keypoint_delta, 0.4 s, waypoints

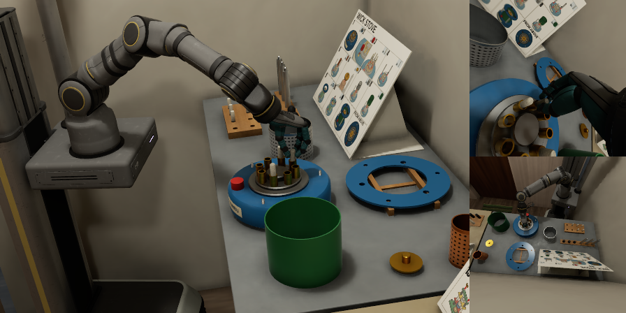R 64 615 1175, 0 100 0, 98 0 22, 7, tips 12 28 105, 20 48 105, 5 48 106. Base. Camera 734, -5 46 89, 99 10 0

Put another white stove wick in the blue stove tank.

R500500500487500497512500503t500494500i500507500m500507500 B500500500
